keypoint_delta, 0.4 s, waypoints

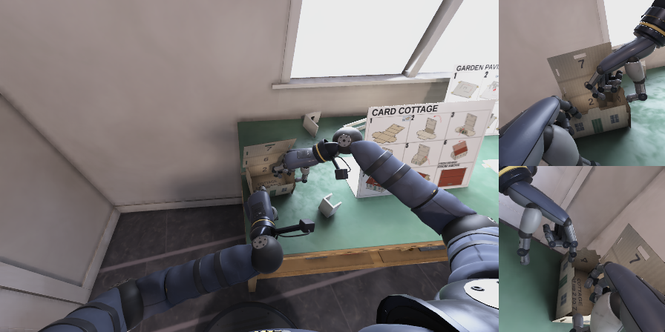R 128 529 403, -15 99 2, -98 -15 13, 27, tips 16 18 106, 16 76 107, 6 44 74, -10 40 66, -21 39 59. L 63 540 323, 28 82 50, 37 39 -84, 53, tips 15 0 125, 15 -92 125, 6 -44 74, -10 -40 66, -22 -39 59. Base. Head -10 49. Camera 590, 0 75 66, 100 0 0

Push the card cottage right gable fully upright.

R494500498490499501499499499t500500499i500500500m500500500r500500500l500500500 L500502501498499502502504495t500500500i499501500m500500500r500500501l500500501 B500500500
